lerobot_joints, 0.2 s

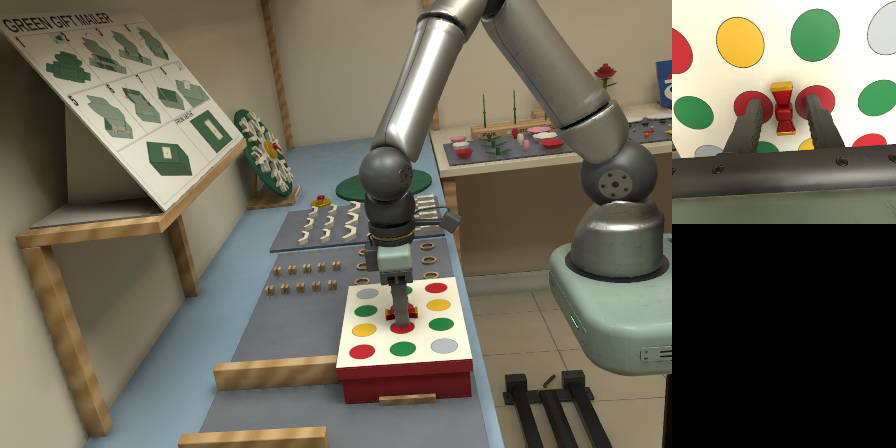R joints 23 27 54 123 -32 45 53, 415 161 90, 0 0 -100, 1 100 0, 40. Torso joints 470. Base. Camera 384 972 551, 13 -93 -35, -99 -8 -14
{"j1.pos": 22.6, "j2.pos": 27.4, "j3.pos": 54.3, "j4.pos": 123.2, "j5.pos": -32.1, "j6.pos": 44.7, "j7.pos": 53.2, "grip.pos": 37, "t1.pos": 469.9, "forward.pos": 0.0, "left.pos": 0.0, "turn_left.pos": 0.0}

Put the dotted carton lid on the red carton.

{"j1.pos": 24.1, "j2.pos": 25.8, "j3.pos": 56.1, "j4.pos": 122.5, "j5.pos": -29.9, "j6.pos": 46.4, "j7.pos": 51.3, "grip.pos": 37, "t1.pos": 470.0, "forward.pos": 0.0, "left.pos": 0.0, "turn_left.pos": 0.0}
